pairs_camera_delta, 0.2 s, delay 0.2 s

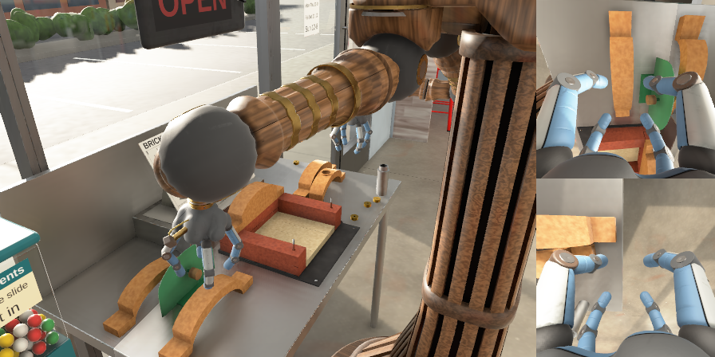R 358 -142 1818, 3 90 43, 96 -15 23, 91, tips 0 -55 178, 56 0 179, 0 55 179, -55 0 178. L -153 213 1016, -3 88 47, -96 10 -25, 92, tips 0 56 179, 56 0 179, 0 -56 179, -56 0 179. Base. Camera 787, -4 -90 -43

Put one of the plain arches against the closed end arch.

R: position x=-1 y=+0 z=+1 grip=-1 thumb thumb_x=+0 thumb_y=+0 thumb_z=+0 index index_x=+0 index_y=+1 index_z=+0 middle middle_x=+1 middle_y=+0 middle_z=+0 ring ring_x=+0 ring_y=-1 ring_z=+0 | L: position x=+1 y=+33 z=+14 rotation rx=-0.3 ry=-0.1 rz=+0.1 grip=-1 index index_x=+0 index_y=-1 index_z=+0 middle middle_x=+0 middle_y=+0 middle_z=+0 ring ring_x=+0 ring_y=+0 ring_z=+0 | base forward=+0 left=+0 turn_left=+0.0
